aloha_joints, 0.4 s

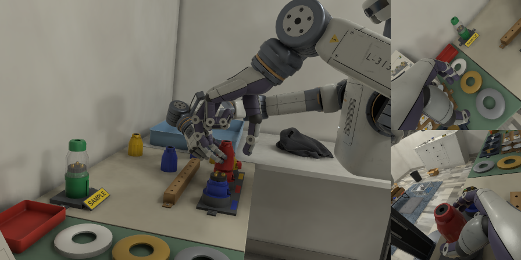R joints 72 20 -78 62 137 -97 -28, 458 -28 892, -85 -2 -53, -4 100 1, 73, tips 15 3 124, 24 90 126, 7 91 125, -10 40 65, -21 39 59. L joints 108 95 -82 124 94 -76 15, 417 386 1032, 0 0 -100, -96 26 0, 60, tips 15 -10 124, 24 -84 125, 6 -84 125, -10 -40 66, -22 -39 59. Torso joints 601. Camera 374 938 1171, 17 -96 -21, -98 -20 9
[1.880, 1.663, -1.423, 2.164, 1.641, -1.333, 0.267, 0.62, 0.015, -0.010, 0.124, 0.024, -0.084, 0.125, 0.006, -0.084, 0.125, -0.010, -0.040, 0.066, -0.022, -0.039, 0.059, 1.257, 0.348, -1.364, 1.088, 2.395, -1.691, -0.487, 0.76, 0.015, 0.003, 0.124, 0.024, 0.090, 0.126, 0.007, 0.091, 0.125, -0.010, 0.040, 0.065, -0.021, 0.039, 0.059, 0.601]

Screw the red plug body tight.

[1.880, 1.662, -1.422, 2.164, 1.642, -1.334, 0.267, 0.62, 0.015, -0.009, 0.124, 0.024, -0.084, 0.125, 0.006, -0.084, 0.125, -0.010, -0.040, 0.066, -0.021, -0.039, 0.059, 1.357, 0.255, -1.406, 1.117, 2.237, -1.803, -0.796, 0.76, 0.015, 0.002, 0.125, 0.023, 0.091, 0.126, 0.007, 0.091, 0.125, -0.010, 0.040, 0.066, -0.021, 0.039, 0.059, 0.601]
